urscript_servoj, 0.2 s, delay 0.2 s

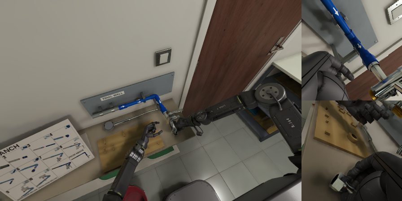R joints 98 22 -136 98 5 -7 98, 507 6 15, 5 17 -98, 51 84 17, 12, tips 12 28 104, 20 53 105, 5 52 105, -8 34 54, -18 33 49. L joints 45 56 -76 92 -151 -34 -53, 519 121 126, -9 -99 14, -100 9 0, 26, tips 13 -13 104, 12 -66 106, 6 -37 62, -9 -34 55, -18 -33 50. Torso joints 688. Base. Camera 229 274 826, 55 -21 -81, -38 -93 -2
servoj([1.7172, 0.3846, -2.3692, 1.7114, 0.0823, -0.1252, 1.7166]) # right
rq_move(215) # right
set_thumb([0.012, 0.028, 0.104]) # right
set_index([0.020, 0.053, 0.105]) # right
set_middle([0.005, 0.052, 0.105]) # right
set_ring([-0.008, 0.034, 0.054]) # right
set_little([-0.018, 0.033, 0.049]) # right
servoj([0.7887, 0.9703, -1.3332, 1.6122, -2.6435, -0.5997, -0.9273]) # left
rq_move(174) # left
set_thumb([0.013, -0.013, 0.104]) # left
set_index([0.012, -0.066, 0.106]) # left
set_middle([0.006, -0.037, 0.062]) # left
set_ring([-0.009, -0.034, 0.055]) # left
set_little([-0.018, -0.033, 0.050]) # left
set_torso([0.688])
set_base([0.000, 0.000, 0.0000])

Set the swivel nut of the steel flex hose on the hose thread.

servoj([1.7296, 0.3943, -2.3734, 1.7284, 0.0840, -0.1273, 1.7160]) # right
rq_move(255) # right
set_thumb([0.015, 0.051, 0.095]) # right
set_index([0.018, 0.042, 0.101]) # right
set_middle([0.004, 0.042, 0.100]) # right
set_ring([-0.008, 0.034, 0.051]) # right
set_little([-0.018, 0.033, 0.046]) # right
rq_move(173) # left
set_thumb([0.012, -0.013, 0.104]) # left
set_base([0.000, 0.000, 0.0002])
